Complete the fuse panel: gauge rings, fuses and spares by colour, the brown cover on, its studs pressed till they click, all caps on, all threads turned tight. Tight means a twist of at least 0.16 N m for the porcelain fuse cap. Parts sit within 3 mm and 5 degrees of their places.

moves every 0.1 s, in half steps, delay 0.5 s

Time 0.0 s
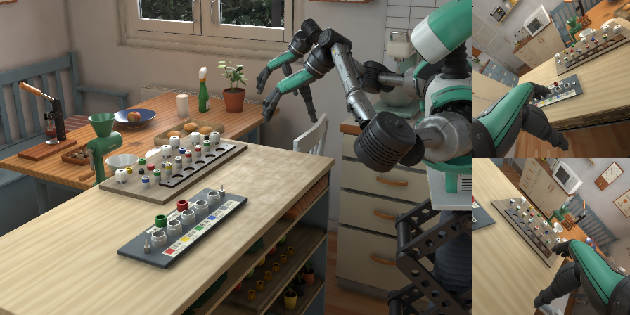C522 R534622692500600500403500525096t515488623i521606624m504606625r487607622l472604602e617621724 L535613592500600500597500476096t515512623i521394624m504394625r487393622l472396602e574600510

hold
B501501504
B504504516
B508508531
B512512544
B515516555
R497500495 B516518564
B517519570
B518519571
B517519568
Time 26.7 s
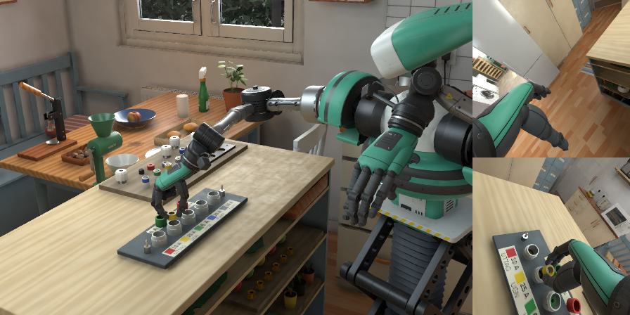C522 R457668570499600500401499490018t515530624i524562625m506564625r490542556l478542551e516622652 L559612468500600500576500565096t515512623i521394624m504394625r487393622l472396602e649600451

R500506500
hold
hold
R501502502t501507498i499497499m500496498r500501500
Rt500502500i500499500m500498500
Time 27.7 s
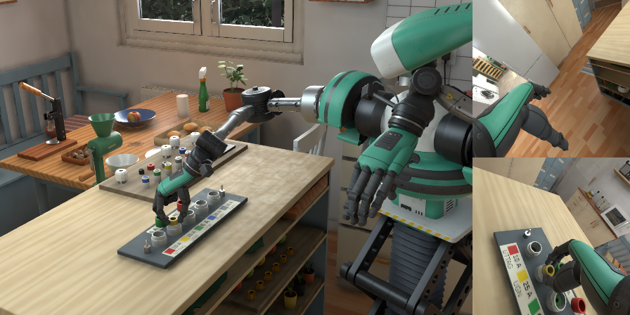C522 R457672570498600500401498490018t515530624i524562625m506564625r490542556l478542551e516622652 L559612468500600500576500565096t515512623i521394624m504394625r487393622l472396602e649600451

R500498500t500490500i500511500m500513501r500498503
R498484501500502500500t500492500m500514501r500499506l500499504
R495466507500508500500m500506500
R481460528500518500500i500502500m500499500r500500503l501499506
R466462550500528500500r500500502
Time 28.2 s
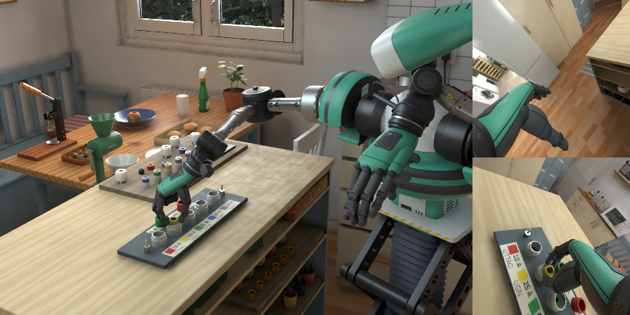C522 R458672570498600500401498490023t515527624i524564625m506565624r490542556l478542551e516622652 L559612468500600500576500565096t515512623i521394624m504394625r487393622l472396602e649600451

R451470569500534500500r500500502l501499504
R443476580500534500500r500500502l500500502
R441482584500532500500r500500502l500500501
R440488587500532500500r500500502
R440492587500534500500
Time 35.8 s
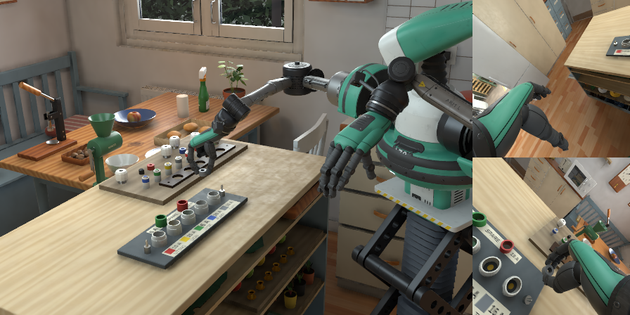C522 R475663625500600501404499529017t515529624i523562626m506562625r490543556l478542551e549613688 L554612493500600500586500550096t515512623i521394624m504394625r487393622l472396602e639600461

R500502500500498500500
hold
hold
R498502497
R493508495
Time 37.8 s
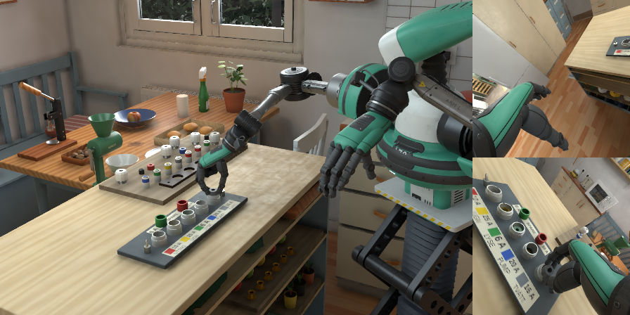C522 R481672613500600500400500507018t515529625i524562626m506562625r490543556l478542551e548616687 L554612493500600500586500550096t515512623i521394624m504394625r487393622l472396602e639600461

R500498500t500490500i500511500m500515501r500499502
R498486501500502500500t500492500i500510500m500518501r500498506l501498505
R498472507500508500500t500496500m500509500r500499504l501499504
R493466526500520500500i500502500m500501500r500499506
R485468550500532500500m500497500r500499505l500500502
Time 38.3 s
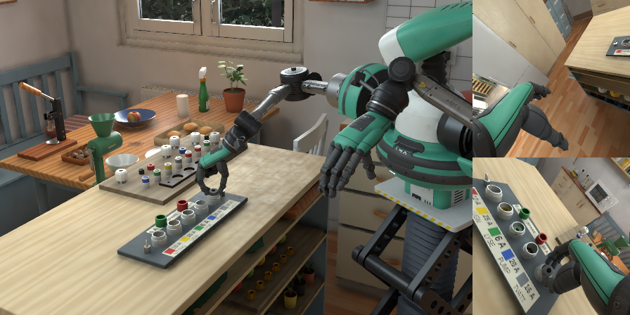C522 R482672613500600500400500507023t515526625i524565625m506562625r490543556l478542551e548616687 L554612493500600500586500550096t515512623i521394624m504394625r487393622l472396602e639600461

R479474570500538500500
R476480580500538500500l500500502
R474486584500538500500r500500501l500500502
R474488584500538500500
R474490584503538500500
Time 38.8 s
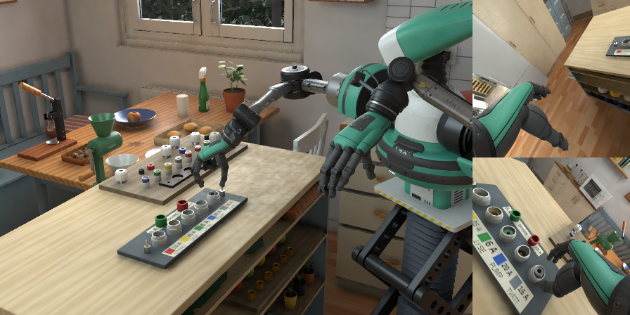C522 R480667617500600500402500518045t515518625i524576625m506578626r490541563l479540555e548615687 L554612493500600500586500550096t515512623i521394624m504394625r487393622l472396602e639600461

R475492585503538500500l501500501
R474494587500538500500
R474496584500538500500
R474496584503538500500
R474498584503538500500
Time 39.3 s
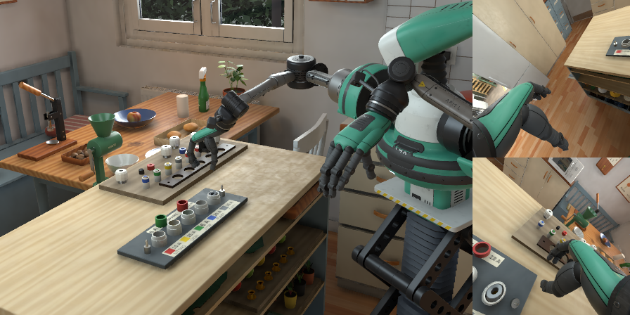C522 R474662639500600499414500552044t515518625i524576625m506576626r490540566l478540558e552607690 L554612493500600500586500550096t515512623i521394624m504394625r487393622l472396602e639600461

R475498585501538502500
R474498584501538502500
R473500585500538500500
R473502585500538500500
R473504585503538500500
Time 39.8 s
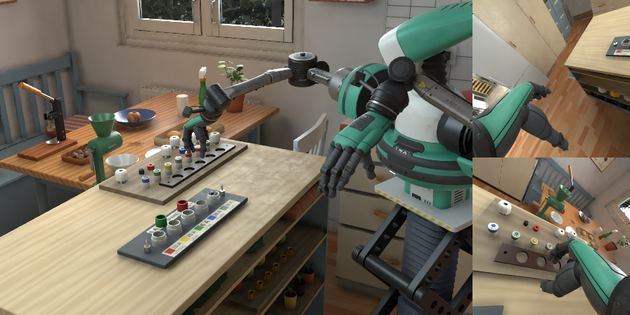C522 R466661665500600500441500581044t515518625i524576625m506576626r490540566l479540559e553606690 L554612493500600500586500550096t515512623i521394624m504394625r487393622l472396602e639600461

R474504584503538500500
R474506584501538502500
R473508582501538502500e454536455
R477510571503538500500
R480512556504538502500
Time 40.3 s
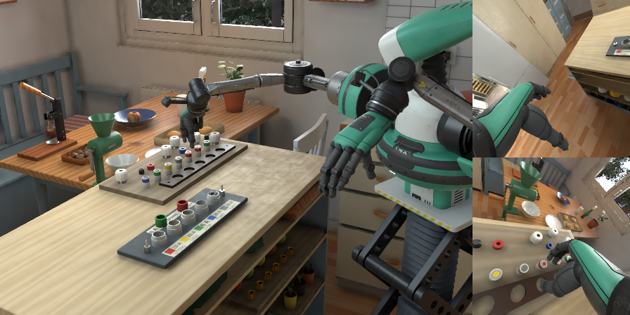C522 R459661686500600499471501596044t515518625i524576625m506576626r490540566l479540559e550611688 L554612493500600500586500550096t515512623i521394624m504394625r487393622l472396602e639600461

R487514538504532502500
R491512525503524500500e457480442
R494504512503512500500e477482464
hold
hold
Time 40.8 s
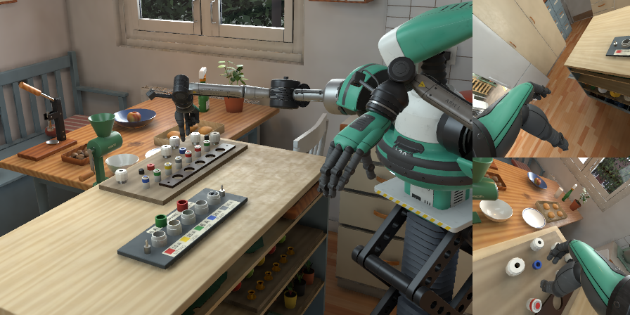C522 R453664707500600498507502600044t515518625i524576625m506576626r490540566l479540559e538622677 L554612493500600500586500550096t515512623i521394624m504394625r487393622l472396602e639600461

R498498501501500502500
R500502500t500504500i500497500m501497500
R499518498t500506500i500495500m501495500
R497536500t500506500i500495500m500495500
R494544499t500506500i500495500m500494500
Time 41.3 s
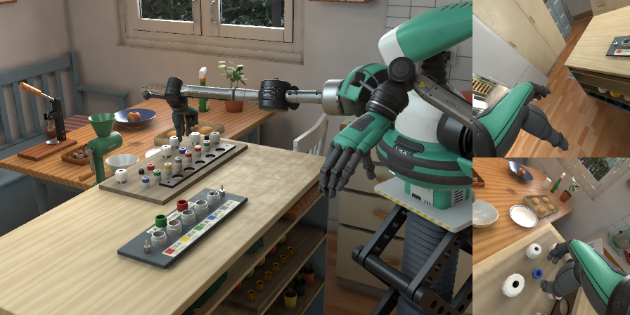C522 R452666712500600499521500598044t515518625i524576625m506576626r490540566l479540559e530620666 L554613493500600500586500550096t515512623i521394624m504394625r487393622l472396602e639600461

R497544500t500505500i500495500m500494500
R499534498t500506500i500495500m500494500
R500522500t500506500i500495500m500494500
Rt500506500i500495500m500494500
Rt500501500i500494500m500499500
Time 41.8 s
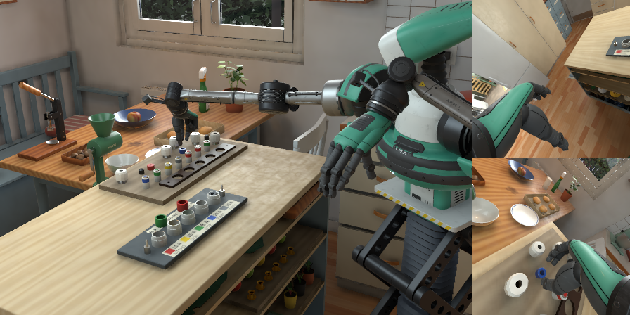C522 R451672712500600500521500598033t515523625i524571625m506571626r490540566l479540559e529621665 L554612493500600500586500550096t515512623i521394624m504394625r487393622l472396602e639600461

Rt500503499i500499500m500498499
Rt500508497i499498499m500496498r500500499
Rt501514496i499497498m500494497r500500497l500500497
R501500502t501511497m500495498
R501498502r500500497
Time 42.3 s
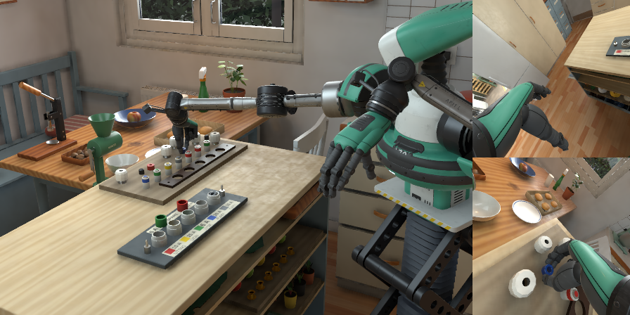C522 R451678712500600500521500598019t515529625i524564626m507564626r490540566l479540559e527623661 L554612493500600500586500550096t515512623i521394624m504394625r487393622l472396602e639600461

R500488500r500500497l501500498
R500476497r500500497l501501498
R502464486500494500500
R507458469500486500500r500500497l500500498
R513460442500480500500e547492570
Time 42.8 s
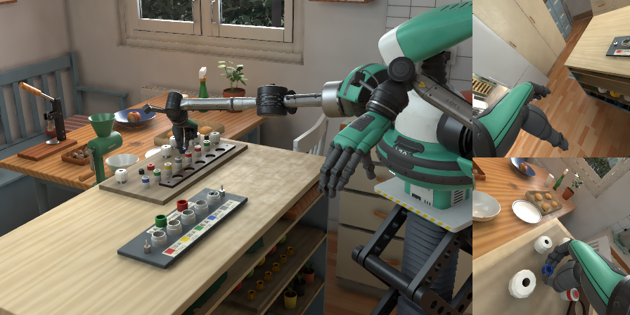C522 R451678712500600500521500598018t515531624i524564625m507563625r490540563l479540557e527623661 L554612493500600500586500550096t515512623i521394624m504394625r487393622l472396602e639600461

R517466415499478498500t500511497i499495499m499494498r500501497l500500498
R523474400499478498500t500512497i499494499m499493498l500501498
R523480396499478498500t500513497
R521486394498478497500r499501499
R521490394496478498500m500493497l500501499
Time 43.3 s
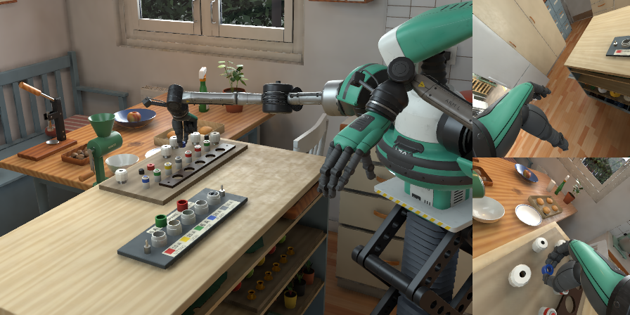C522 R451670707499600501515499599018t515531624i524564625m507563626r491540559l479540554e532623669 L553612493500600500586500550096t515512623i521394624m504394625r487393622l472396602e639600461

R521492394497476500500r499501499
R523492396499476498500
R521494394499478498500
R519496394499478498500
R519498394499478498500
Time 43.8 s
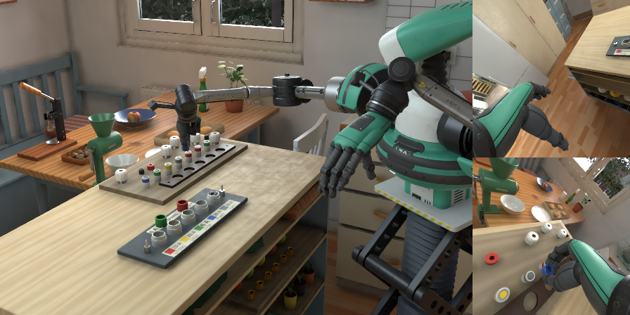C522 R457664680500600501494499600017t515531625i524563626m506563626r490541557l479541551e540620680 L554613493500600500586500550096t515512623i521394624m504394625r487393622l472396602e639600461

R521498394499478498500
R523500396497478500500
R521502397497478500500
R521504397499478498500e473504463
R521506397500476500500e471494459
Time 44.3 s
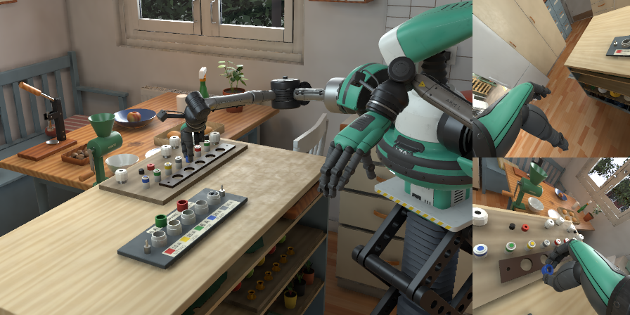C522 R463662652499600501473499596017t515531625i524563626m506563626r490542556l478542551e539622678 L554612493500600500586500550096t515512623i521394624m504394625r487393622l472396602e639600461

R519506398500476500500e472494458
R520510403499478498500e474500454
R517512418499478498500e479496460
R513514436500478500500e485488474
R509516460498484501500e492488486
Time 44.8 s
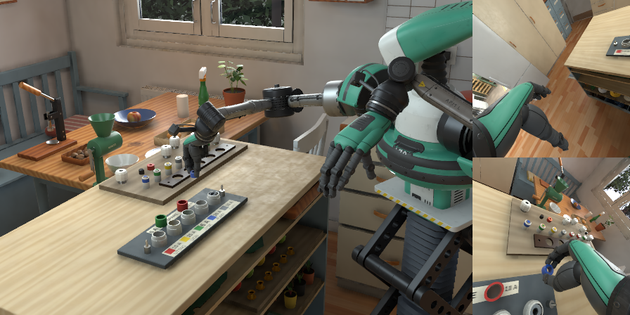C522 R469663620499600501451499587017t515531625i524563626m506563626r490542556l478542551e531625667 L554613493500600500586500550096t515512623i521394624m504394625r487393622l472396602e639600461

R506516478497490500500e498494497
R501508492499494498500
R502504499
hold
hold
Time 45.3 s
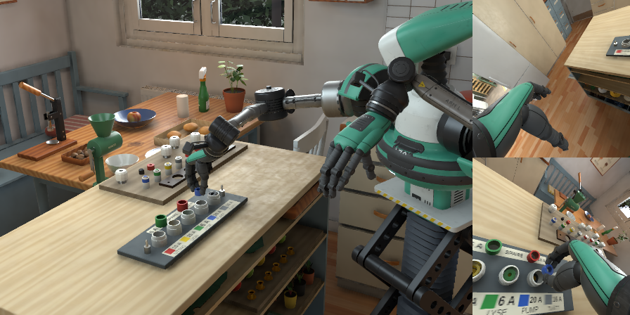C522 R473667600500600501435499576017t515531625i524563626m506563626r490542556l478542551e526624658 L554613493500600500586500550096t515512623i521394624m504394625r487393622l472396602e639600461

R503500500
R504502499
R503506500
R500510500
R500512500
R500512500
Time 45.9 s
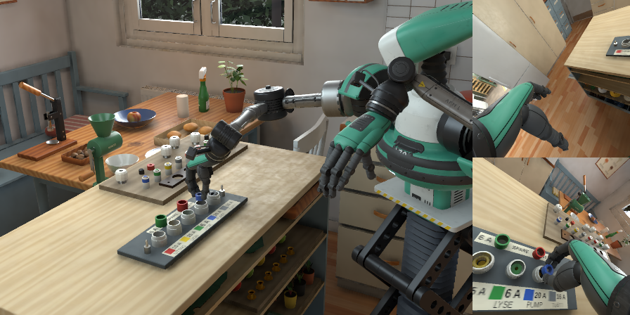C522 R473668599500600500433500574017t515531625i524563626m506563626r490542556l478542551e526623658 L554612493500600500586500550096t515512623i521394624m504394625r487393622l472396602e639600461

R500508500
R500504500
R500502500
hold
hold
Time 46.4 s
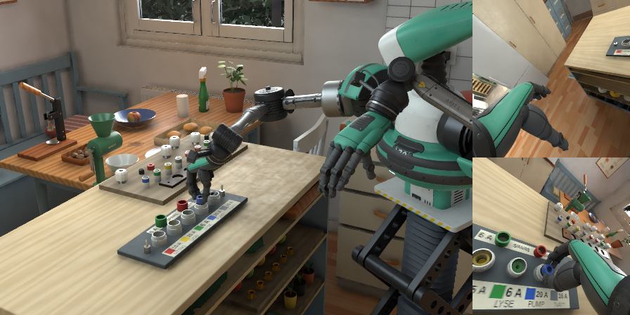C522 R474671599500600500433500574017t515531625i524563626m506563626r490542556l478542551e526624658 L554612493500600500586500550096t515512623i521394624m504394625r487393622l472396602e639600461

R503500500t500510497i499495498m500495498r500501500
R503502500t500503499i500498499m500498499
Rt500499500i500501500m500501500r500499500
Rt500499500i500502500r500499500
Rt500499500i500503500m500502500
R498500501t500498500i500503500m500503500
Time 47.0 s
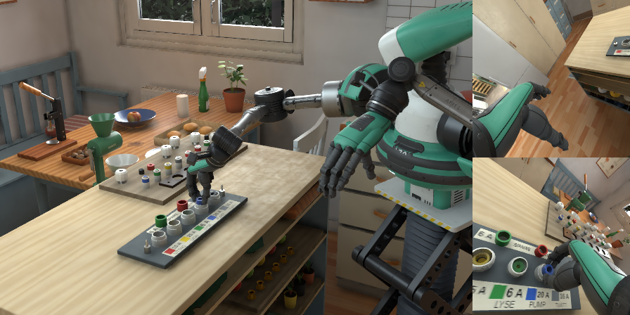C522 R474672599500600500433500574017t515531625i524563626m506563626r490542556l478542551e526624657 L554612493500600500586500550096t515512623i521394624m504394625r487393622l472396602e639600461

Rt500494499i500505500m500507500r500500501l500499501
R500496500t500490499i500510500m500513500r500500504
R498482504t500491500m500513500r500499504l501498505
R493468511498498501500m500506500r500499507l501499504
R482464532500494500500t500498500m501500500l501498504
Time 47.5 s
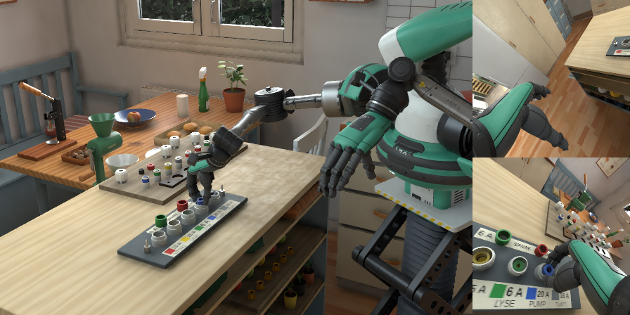C522 R474672599500600500433500574022t515528625i524566625m506564625r490541556l478542551e526624658 L554612493500600500586500550096t515512623i521394624m504394625r487393622l472396602e639600461

R468468556500490500500m500498500r500500504l501498503
R454474577500490500500r500500502l500499503
R447480588500490500500r500500502
R445486592500490500500
R445490592501490502500l500501501
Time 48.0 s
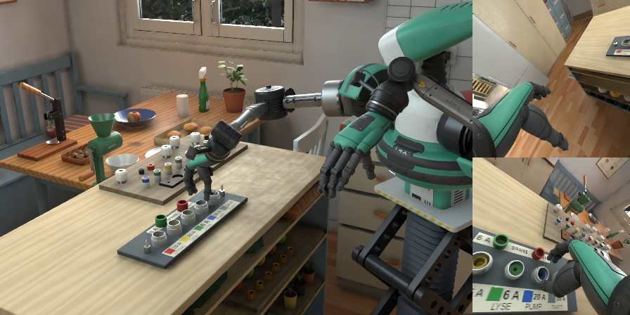C522 R472668601500600500432500573044t515518625i524576625m506578625r490540562l479540555e526623659 L554613493500600500586500550096t515512623i521394624m504394625r487393622l472396602e639600461

R445492592500490503500
R445494592498490501500
R446496593500490500500
R446500593501490502500
R445502592501490502500
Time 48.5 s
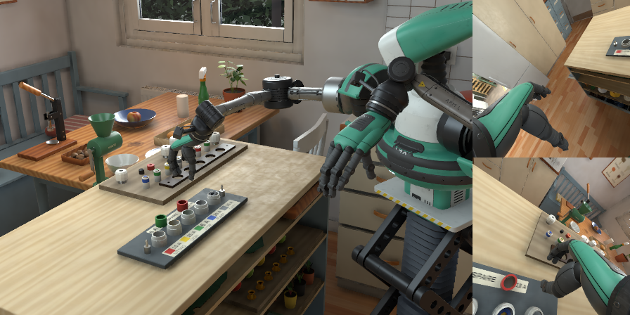C522 R459662623501600500425500566044t515518624i524576625m506576625r490540566l478538559e532618670 L554612493500600500586500550096t515512623i521394624m504394625r487393622l472396602e639600461

R445504592501490502500
R444506590500490503500
R445510589500490503500
R454514577500490500500
R463516562501490502500
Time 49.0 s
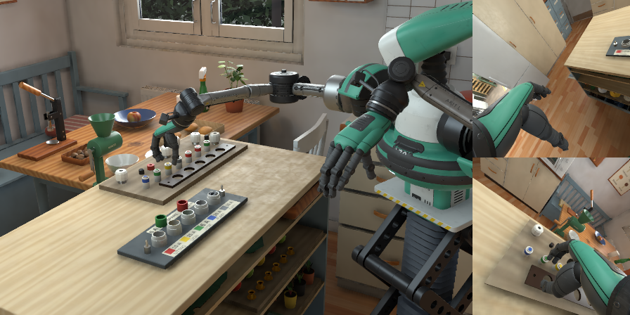C522 R444661648500600500419500559044t515518624i524576625m506576625r490540566l478539559e538616677 L554612493500600500586500550096t515512623i521394624m504394625r487393622l472396602e639600461

R472516542501492502500
R483516526501494502500
R491510512501496502500
hold
hold
